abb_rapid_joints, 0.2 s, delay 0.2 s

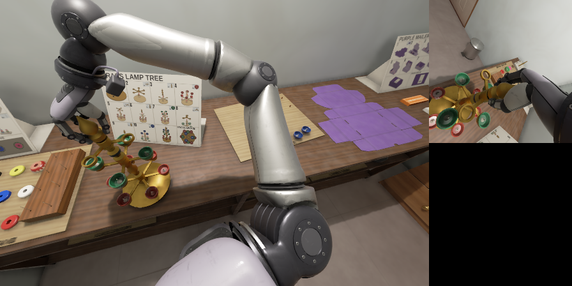R joints 116 25 96 86 -51 -75 -25, 426 84 309, 0 -1 -100, -3 100 -1, 23, tips 12 22 104, 21 57 106, 6 57 105, -9 35 48. Torso joints 693. Base. Head -31 54. Camera 114 -38 556, 50 -30 -81, -51 -86 0
MoveAbsJ [116.0,24.9,96.5,86.3,-51.3,-74.8,-25.1], vmax, fine, tool0;
g_MoveTo 23.1;
Set_thumb [11.7,21.6,104.2];
Set_index [20.7,57.5,105.6];
Set_middle [5.7,57.1,105.5];
Set_ring [-8.6,34.8,48.1];
Set_torso [693.2];
Set_base [0.0,0.0,0.0];
Set_head [-30.8,53.9];

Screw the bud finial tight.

MoveAbsJ [137.8,25.3,78.9,103.3,-71.7,-64.2,46.3], vmax, fine, tool0;
g_MoveTo 8.5;
Set_thumb [13.9,26.5,103.3];
Set_index [19.6,54.4,104.4];
Set_middle [5.7,54.1,104.5];
Set_ring [-8.6,35.7,47.6];
Set_base [0.0,-0.2,0.0];
